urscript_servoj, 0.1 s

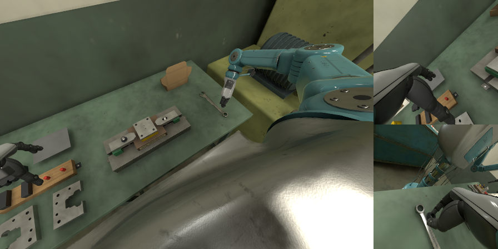R joints 62 67 -83 66 119 -86 -128, 355 -454 912, 0 0 -100, -49 87 0, 5, tips 15 32 125, 16 61 126, 6 44 65. L joints 18 27 2 132 26 -105 17, 424 294 1051, 0 0 -100, -100 0 0, 96, tips 15 12 123, 21 -106 124, 4 -106 125. Torso joints 401. Base. Head -34 59. Camera 96 -37 1441, 42 -28 -86, -55 -83 0
servoj([1.0777, 1.1639, -1.4441, 1.1586, 2.0749, -1.5030, -2.2392]) # right
rq_move(241) # right
set_thumb([0.015, 0.032, 0.125]) # right
set_index([0.016, 0.061, 0.126]) # right
set_middle([0.006, 0.044, 0.065]) # right
servoj([0.3059, 0.4747, 0.0264, 2.3007, 0.4618, -1.8349, 0.3020]) # left
rq_move(0) # left
set_thumb([0.015, 0.012, 0.123]) # left
set_index([0.021, -0.106, 0.124]) # left
set_middle([0.004, -0.106, 0.125]) # left
set_torso([0.401])
set_base([0.000, 0.000, 0.0000])
set_head([-0.5873, 1.0356])

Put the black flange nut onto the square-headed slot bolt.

servoj([1.1285, 1.0957, -1.4403, 1.2961, 1.9974, -1.5409, -2.1660]) # right
rq_move(255) # right
set_thumb([0.016, 0.043, 0.122]) # right
set_index([0.017, 0.050, 0.123]) # right
set_middle([0.006, 0.045, 0.063]) # right
servoj([0.3044, 0.4742, 0.0264, 2.2991, 0.4614, -1.8325, 0.3011]) # left
set_base([0.000, 0.000, -0.0001])
